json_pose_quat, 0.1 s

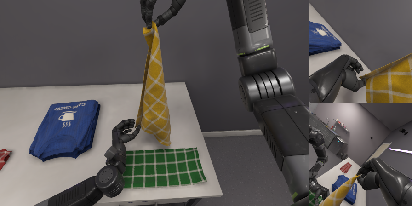R 453 -20 1377, -9 49 -87, -15 85 50, 0, tips 15 46 121, 21 56 124, 4 55 123, -13 53 122, -27 55 109. L 429 58 1007, 70 -70 -14, -70 -71 0, 24, tips 15 -28 124, 21 -67 125, 4 -67 125, -12 -67 122, -28 -68 109. Base. Head -3 45. Camera 73 -4 1485, 71 -4 -70, -5 -100 0
{"right": {"position": [0.453, -0.020, 1.377], "rotation": [0.023, 0.085, -0.962, -0.259], "gripper": 0.000, "thumb": [0.015, 0.046, 0.121], "index": [0.021, 0.056, 0.124], "middle": [0.004, 0.055, 0.123], "ring": [-0.013, 0.053, 0.122], "little": [-0.027, 0.055, 0.109]}, "left": {"position": [0.429, 0.058, 1.007], "rotation": [0.250, 0.698, -0.286, 0.607], "gripper": 0.024, "thumb": [0.015, -0.028, 0.124], "index": [0.021, -0.067, 0.125], "middle": [0.004, -0.067, 0.125], "ring": [-0.012, -0.067, 0.122], "little": [-0.028, -0.068, 0.109]}, "base": [0.000, 0.000, 0.000], "head": [-0.051, 0.780]}

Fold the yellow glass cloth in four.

{"right": {"position": [0.454, -0.020, 1.377], "thumb": [0.017, 0.052, 0.118], "index": [0.021, 0.049, 0.122]}, "left": {"position": [0.427, 0.055, 1.007], "gripper": 0.020, "thumb": [0.015, -0.029, 0.124], "index": [0.021, -0.063, 0.125], "middle": [0.004, -0.063, 0.125], "ring": [-0.012, -0.062, 0.122], "little": [-0.028, -0.064, 0.109]}}
